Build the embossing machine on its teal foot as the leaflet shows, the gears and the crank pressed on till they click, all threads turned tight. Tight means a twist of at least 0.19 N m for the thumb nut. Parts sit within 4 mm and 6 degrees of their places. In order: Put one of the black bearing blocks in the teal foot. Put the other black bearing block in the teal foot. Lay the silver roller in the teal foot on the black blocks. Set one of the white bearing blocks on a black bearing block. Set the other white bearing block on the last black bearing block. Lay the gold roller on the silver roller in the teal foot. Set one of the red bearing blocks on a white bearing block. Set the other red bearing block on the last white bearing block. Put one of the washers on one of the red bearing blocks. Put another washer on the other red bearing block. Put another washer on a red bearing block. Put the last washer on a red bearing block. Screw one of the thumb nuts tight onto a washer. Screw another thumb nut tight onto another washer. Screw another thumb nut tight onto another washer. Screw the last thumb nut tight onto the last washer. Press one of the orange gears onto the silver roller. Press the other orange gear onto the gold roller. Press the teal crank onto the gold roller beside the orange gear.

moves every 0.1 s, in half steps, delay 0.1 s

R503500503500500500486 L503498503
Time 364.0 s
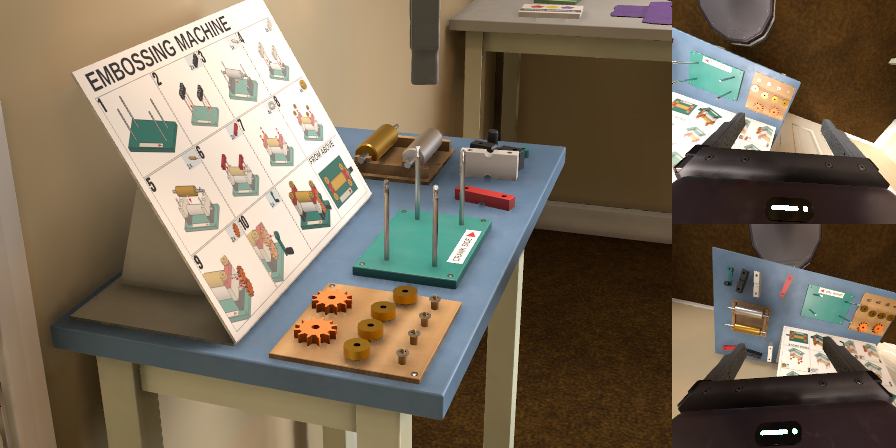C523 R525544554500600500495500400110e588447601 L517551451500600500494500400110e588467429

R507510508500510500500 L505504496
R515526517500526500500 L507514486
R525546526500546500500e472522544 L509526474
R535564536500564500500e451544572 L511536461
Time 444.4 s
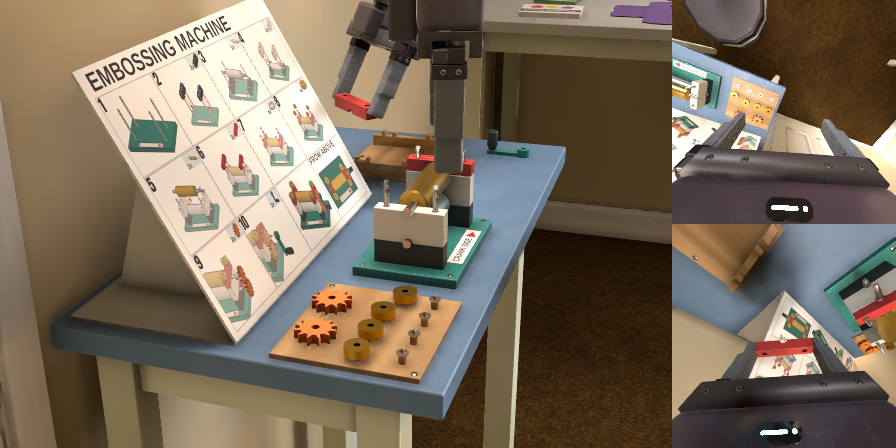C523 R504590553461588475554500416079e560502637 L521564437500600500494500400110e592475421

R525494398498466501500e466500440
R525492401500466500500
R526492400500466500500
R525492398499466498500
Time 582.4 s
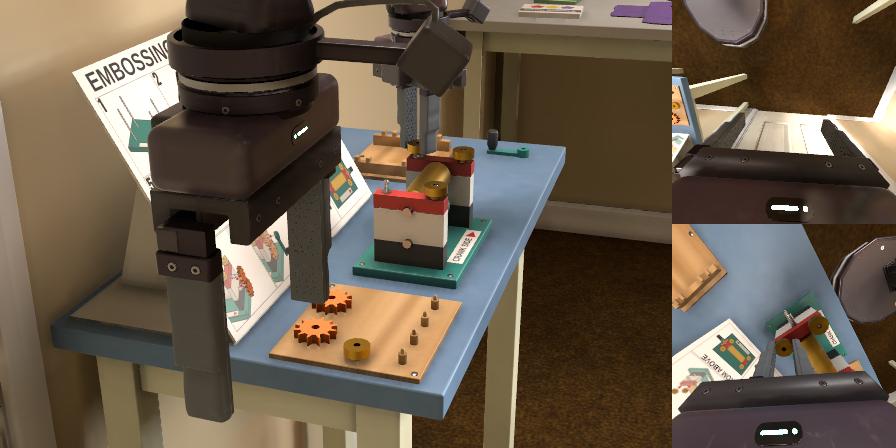C523 R522596530500600500556500417023e592504539 L490564357500600500465500406110e553475320

R502500499500604500500
R502500499500602500500e495502497
R502500499500602500500e493498495
R502500499500602500500
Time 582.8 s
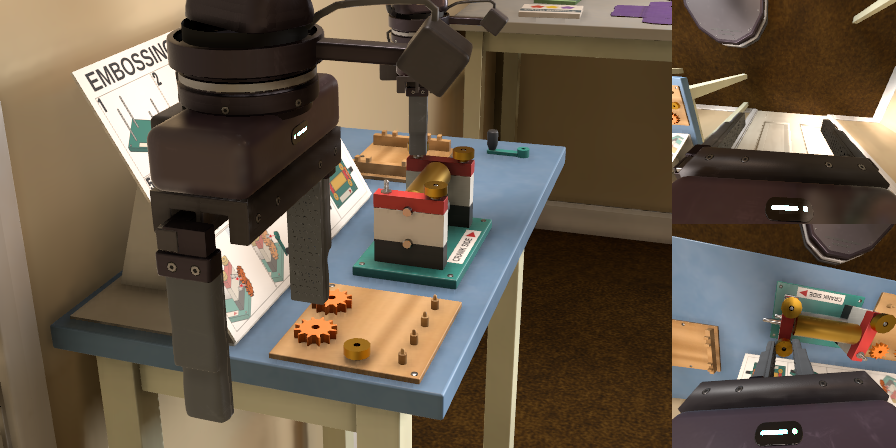C523 R522596530500600500481500402023e592505539 L490564357500600500465500406110e553475320

R503500500500598500500e497512500
R503500500500576500500
R503500500500548500500
R503500500500524500500
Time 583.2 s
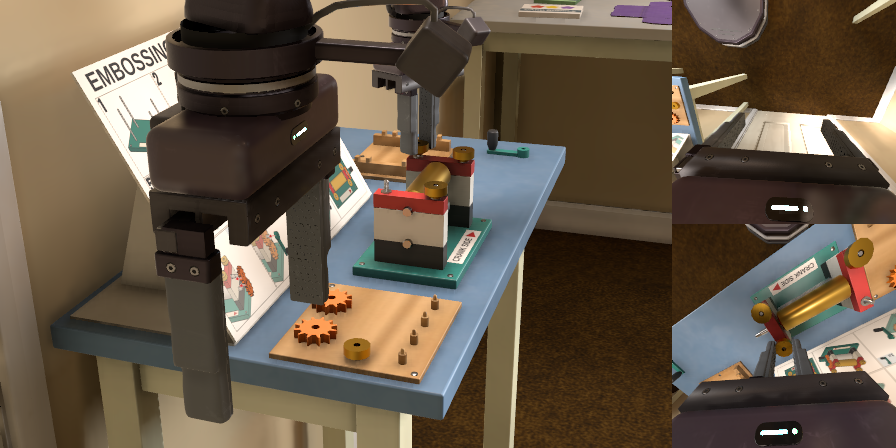C523 R522596530500600500426500433023e593506540 L490564357500600500465500406110e553475320

hold
hold
R503500500500500500510
hold
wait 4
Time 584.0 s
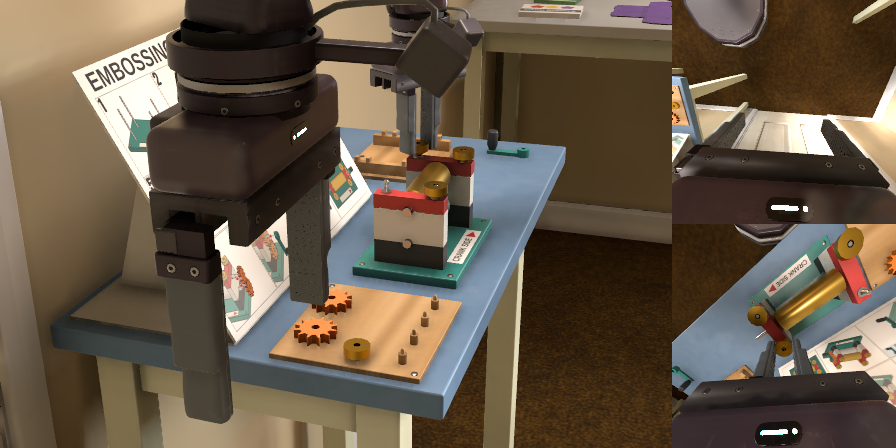C523 R522596530500600500422500438023e593507540 L490564357500600500465500406110e553475320

hold
hold
R502498499500492500500
R502498499500454500500
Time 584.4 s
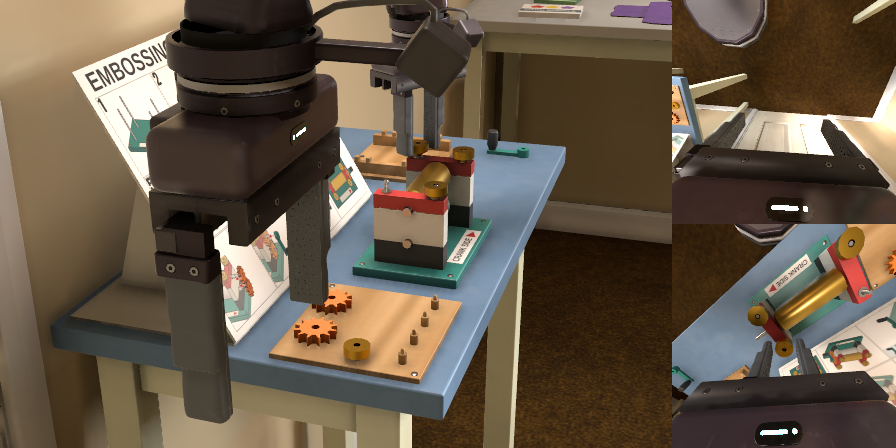C523 R522596530500600500422500438033e593507540 L490564357500600500465500406110e553475320

R501498502500414500500
R503498500500396500500e493480492
R503498500498392501500
R503498500500392500500
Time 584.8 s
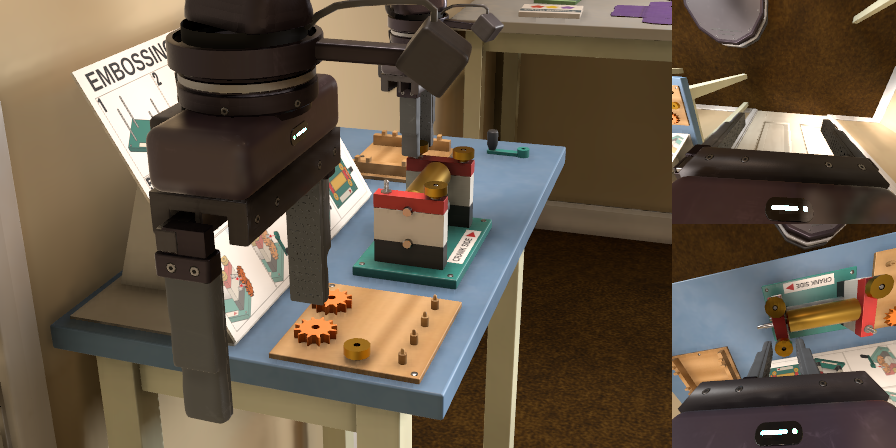C523 R522596530500600500466500406033e592504539 L490564357500600500465500406110e553475320

R503500500501394502500e492482491
R502500499500394500500
R503498500500392500500
R503498500500392500500
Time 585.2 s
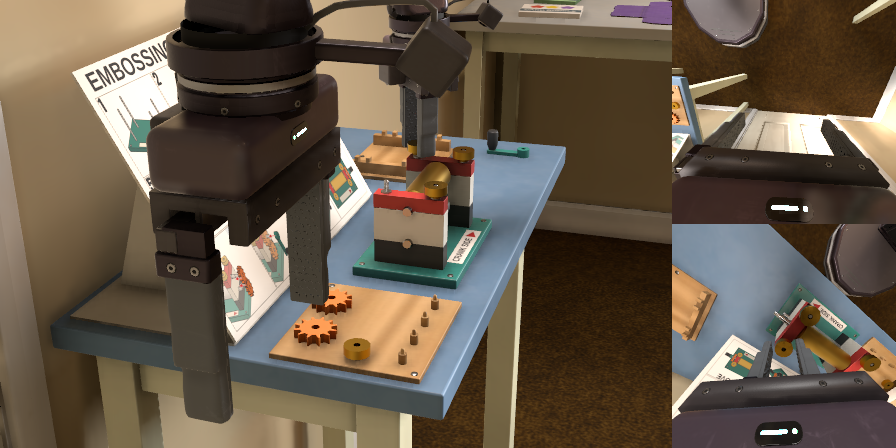C523 R522596530500600500546500411033e591500538 L490564357500600500465500406110e553475320

R504498502500392500500
R503500500500394500500e495500497
R500498500500394500500
R501500502500392500500e496504498
